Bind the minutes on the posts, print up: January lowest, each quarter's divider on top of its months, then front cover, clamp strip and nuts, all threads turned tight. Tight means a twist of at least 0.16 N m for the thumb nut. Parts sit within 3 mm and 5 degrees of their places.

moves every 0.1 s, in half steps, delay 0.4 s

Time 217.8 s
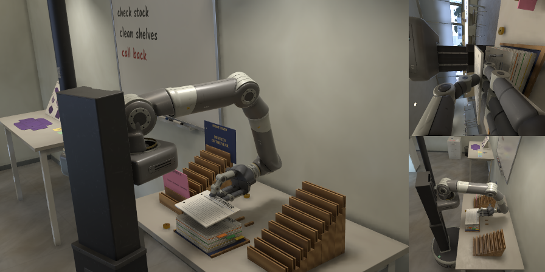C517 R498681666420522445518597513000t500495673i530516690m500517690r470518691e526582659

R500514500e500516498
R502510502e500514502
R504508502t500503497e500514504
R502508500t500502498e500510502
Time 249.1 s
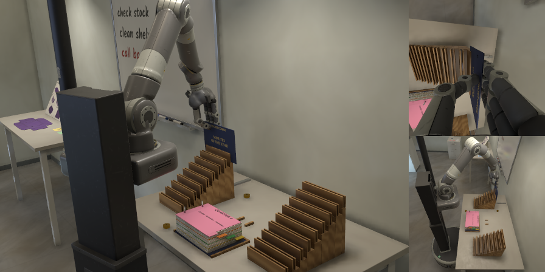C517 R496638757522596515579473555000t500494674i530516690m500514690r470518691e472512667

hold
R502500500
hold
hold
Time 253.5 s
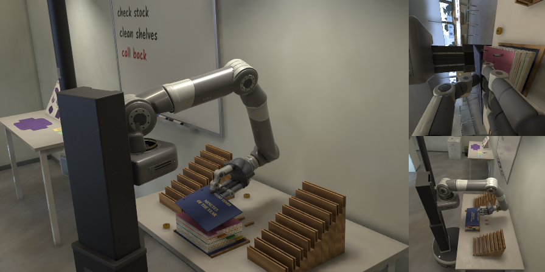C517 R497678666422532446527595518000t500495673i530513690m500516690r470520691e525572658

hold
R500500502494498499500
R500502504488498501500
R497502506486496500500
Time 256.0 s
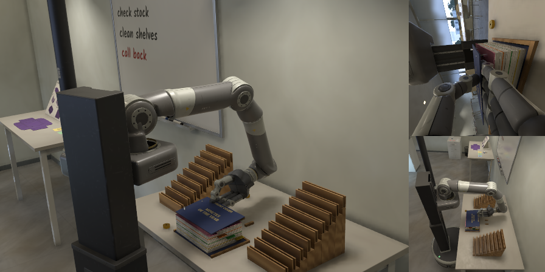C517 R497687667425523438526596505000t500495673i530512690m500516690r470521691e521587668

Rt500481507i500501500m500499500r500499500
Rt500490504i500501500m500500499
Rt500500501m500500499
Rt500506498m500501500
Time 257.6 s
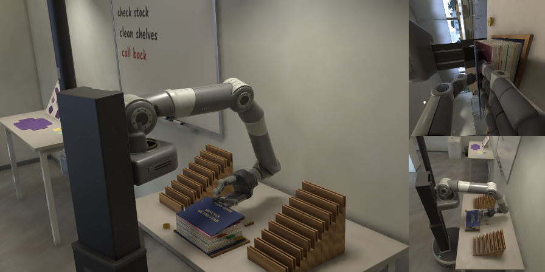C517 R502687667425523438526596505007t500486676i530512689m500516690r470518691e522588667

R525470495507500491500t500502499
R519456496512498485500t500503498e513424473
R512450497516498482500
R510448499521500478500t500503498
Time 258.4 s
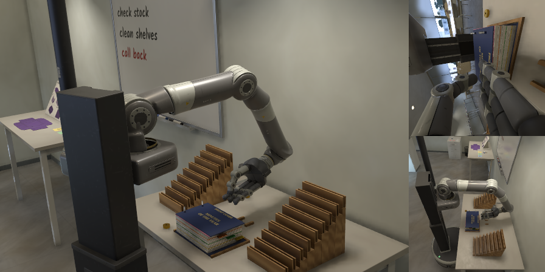C517 R515678665429539441538591515003t500490673i530512689m500516690r470518691e524576661

R504474499516500484500t500499500
R504482500511500489500t500499501
R502490498505500493500t500497503
R500496500t500497503
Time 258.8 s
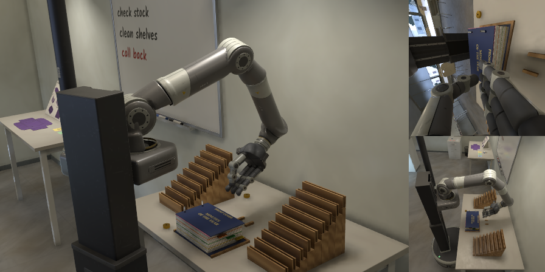C517 R517669665440561449555578529000t500492672i530512689m500516690r470518691e521552653

R500498500t500497503
hold
Rt500499500
Ri500501500
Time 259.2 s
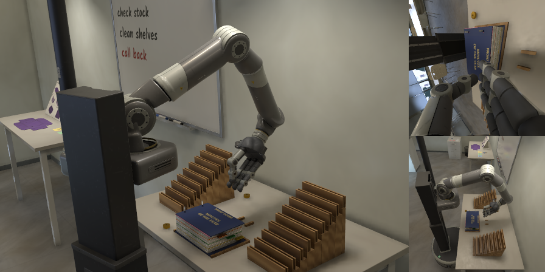C517 R517666664445569453561571535002t500490673i530512689m500516690r470518691e518541648

Rt500490504i500518502m500512501r500519501
Rt500466509i500555499m500536500r500556496
Rt500443507i500585485m500555495r500586481
Rt500434499i500587471m500561488r500590468
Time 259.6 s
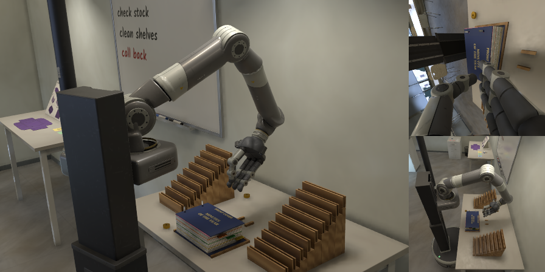C517 R517666665445569453561572534004t500489675i530512689m500516690r470518691e518541648

Rt500449495r500559471
Rt500469493i500531481m500526491
Rt500483494i500515489
Rr500506495
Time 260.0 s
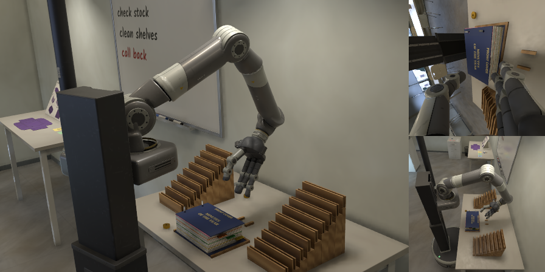C517 R517666665445569453561572534080t500452684i530575686m500555689r470577685e518541648

R502500502502498500500t500499498i500511491m500497499r500509492
R506500515507492495500t500510499m500488499r500508493
R512502530509482489500t500511500
R518502549516470484500t500511499m500490499
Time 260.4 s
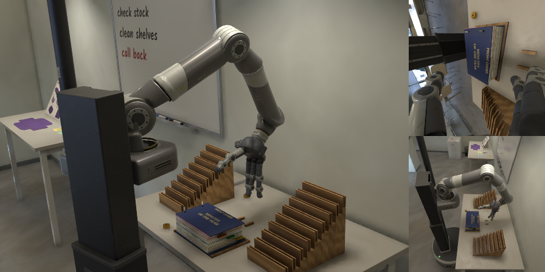C517 R517666665445569453561572534152t500412678i530614666m500589679r470616664e518541648

R526504566525460481500t500508500m500489500
R533506577531452480500t500507499m500488500e476476515
R534508585533448480500t500506500m500488500e480480512
R535508591534446484500t500506500m500488500
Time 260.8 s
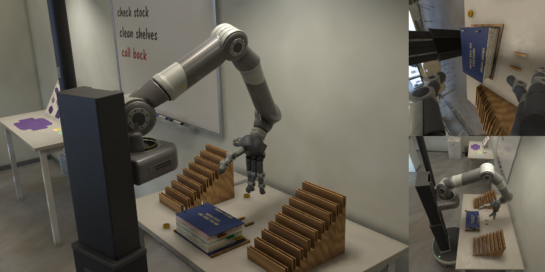C517 R520666669453575452560566545136t500419676i530623659m500578678r470622660e516539649

R535510595534446488500t500507500m500488500
R534514597531446492500t500508500m500488500
R532516599531446496500t500509500m500488500
R530516600528446499500t500509500m500488496
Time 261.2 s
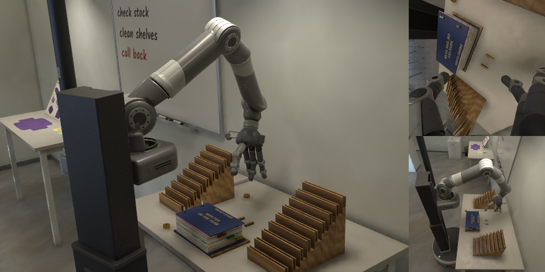C517 R527668684479588458549547574117t500426676i530624658m500566678r470622659e511535653

R530516602524448501500t500509500m500488491e519540512
R525522606520450502500t500509500m500487484e522554521
R521526607518452504500t500510500m500488486
R513528608516454504500t500510500m500489491
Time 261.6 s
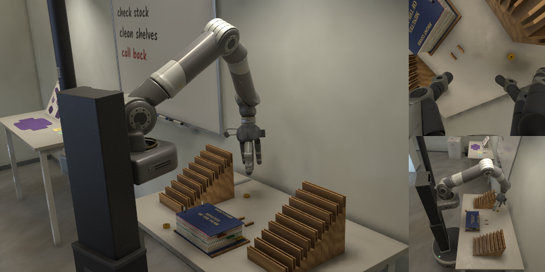C517 R535671709499598478510522597092t500435676i530624658m500550678r470622659e511536656

R505532609514458504500t500510496m500490497
R493538610512464503500t500511490m500494499
R479544606510470503500t500512486m500495500
R464552598506480503500t500512485m500498500
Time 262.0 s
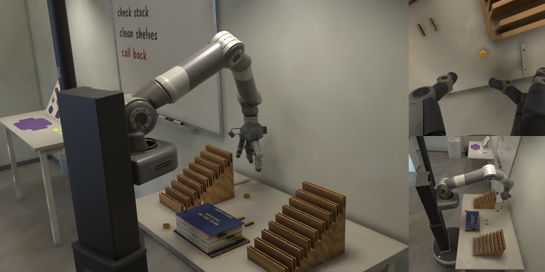C517 R541676733502600492472508596065t500445676i530624658m500533662r470622659e514547662

R453558589502488500500t500511490
R453564573500492498500t500508495
R461564554502496498500t500506499
R476554529t500505500
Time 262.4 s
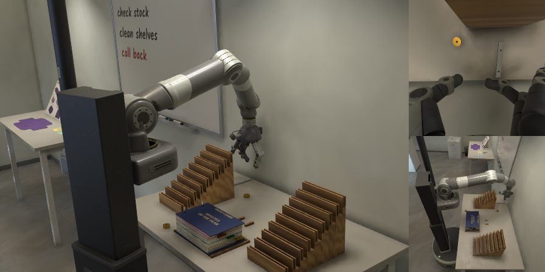C517 R539683755500600499450501586045t500458668i530624658m500526660r470622659e513564674

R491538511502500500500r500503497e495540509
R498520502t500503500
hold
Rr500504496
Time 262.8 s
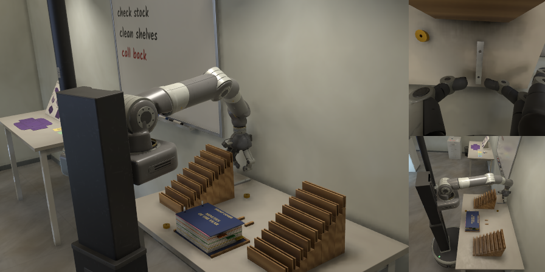C517 R528698772500600500444500583032t500470658i530624658m500525660r470622659e504581688

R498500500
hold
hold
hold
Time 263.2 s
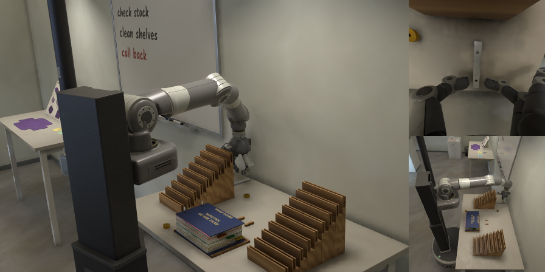C517 R528701773500600500444499583029t500473658i530624658m500525660r470622660e503586689

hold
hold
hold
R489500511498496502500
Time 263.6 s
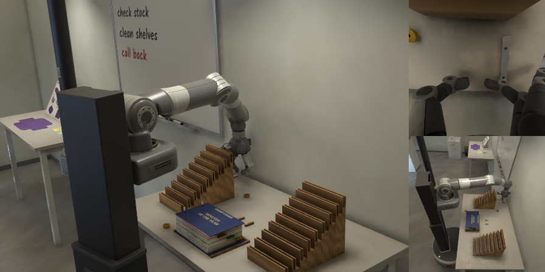C517 R527702773499600500444499583029t500473658i530624658m500525660r470622659e503586689

R475500521498492504500
R464500530498490504500
R460500533496490503500
R456500533496490503500
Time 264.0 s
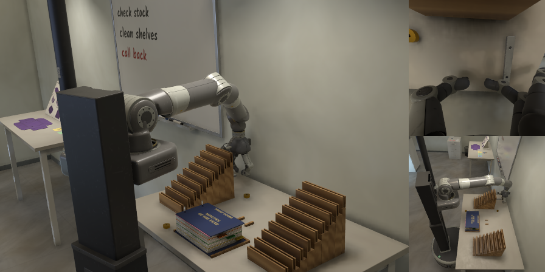C517 R527701773499600500443499582029t500473658i530624658m500525660r470622659e503586689

R458500531498492504500
R467500524500494504500
R476500515500496502500
R487500508
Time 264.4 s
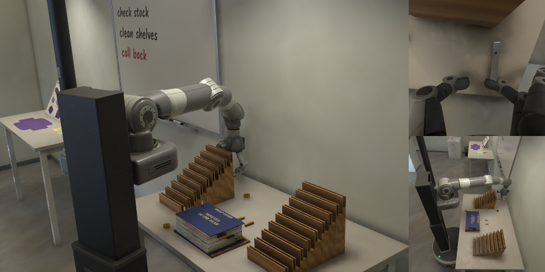C517 R519701780496600497437500578029t500473658i530624658m500525660r470622659e496592695

R496500501500498500500
hold
hold
hold
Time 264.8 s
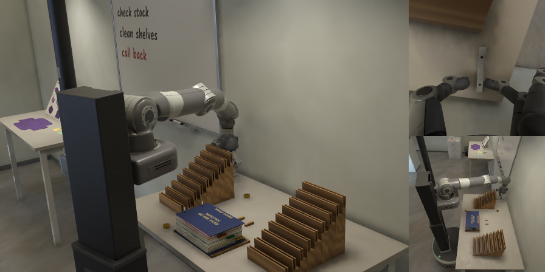C517 R513701784494600496434499575029t500473658i530624658m500525660r470622659e489597699

R500510500e500516502
R500526500e498532502
R500540500e496542503
R500536500e498536502
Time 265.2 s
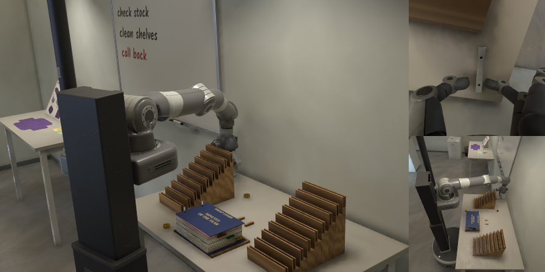C517 R512701785494600496434499575029t500473658i530624658m500525660r470622659e488597699

R500524500e500524502
Re506510501
hold
hold
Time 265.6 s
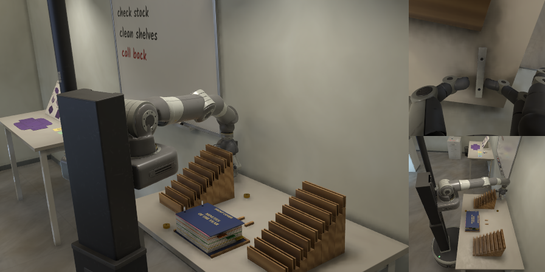C517 R512708785494600496433499575029t500473658i530624658m500525660r470622659e488603700

hold
hold
R495502505500502500500
R491504509500504500500
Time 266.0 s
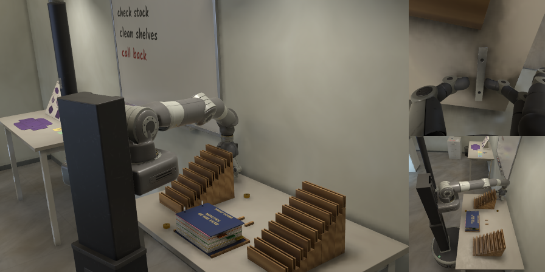C517 R512710785494600496434499575029t500473658i530624658m500525660r470622659e488606699

R489508507
R493512505
R500516502
R500516500
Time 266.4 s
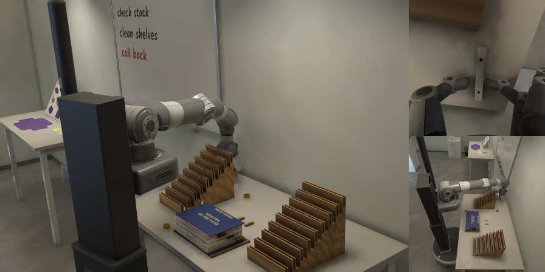C517 R511710786494600496434499575029t500473658i530624658m500525660r470622659e487607700

R500508500
hold
hold
hold
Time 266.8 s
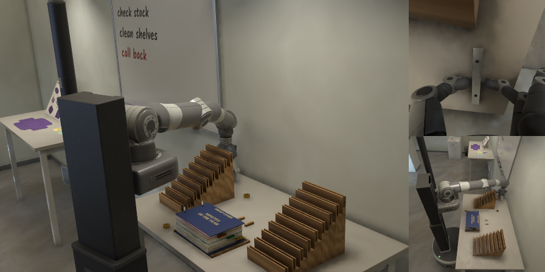C517 R510713787494600496435499576029t500473658i530624658m500525660r470622659e484611701

R500500500t500504500m500495500r500503497
hold
Rt500504500m500495500
Rt500504500m500495500r500503497
Rm500495500
Rt500503500m500495500
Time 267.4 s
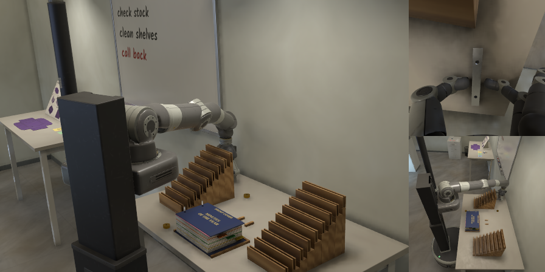C517 R510714786494600496435499576028t500473658i530624658m500525660r470622659e483612701

Rt500504500m500495500
Rt500499499m500499499
Rt500501499i500499500m500497498r500503498
Rt500503497i500496503m500494496r500499501
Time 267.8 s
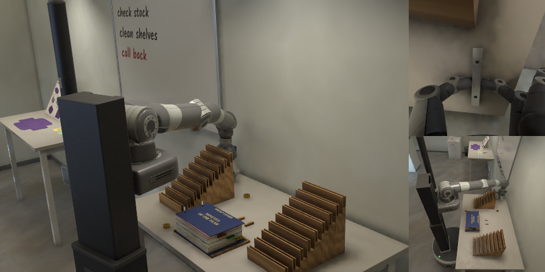C517 R510714787494600496435499576016t500478658i530624658m500518660r470621660e483612701

Ri500492507m500493496r500494505
Ri500493506r500492506
Rt500504499i500494504m500494498r500491507
Rt500503500i500497502m500497500r500495503
Ri500501499r500496502
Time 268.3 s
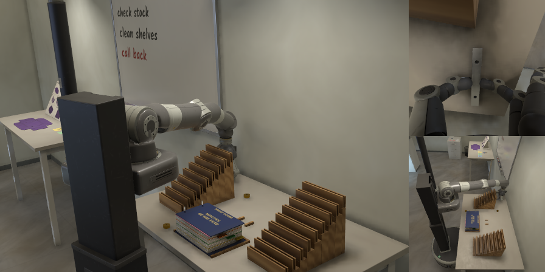C517 R510714787494600496435499576014t500479658i530622660m500516660r470622660e483612701

Ri500506496m500497499r500499501
Rt500502499r500496502
hold
R500500500i500504497r500500499
